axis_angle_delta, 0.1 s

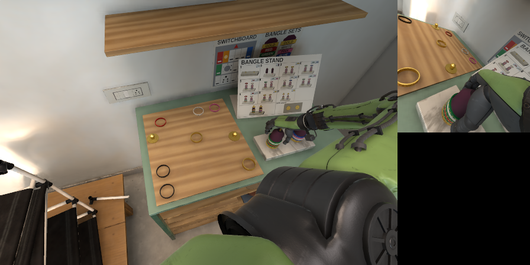R 284 -607 86, 1 0 -100, 98 18 1, 72, tips 15 3 125, 21 90 126, 4 90 125, -13 90 122. Base. Head -37 53. Camera 109 -45 749, 48 -36 -80, -60 -80 0

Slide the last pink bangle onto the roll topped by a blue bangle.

position: 0.0 0.0 0.3; rotation: 0.01 0.00 1.00 2.0; gripper: 7.4; thumb: 0.0 -0.2 0.0; index: 0.0 0.1 0.0; middle: 0.0 0.1 0.0; ring: 0.0 0.2 0.0
base: 0.0 0.0 0.0
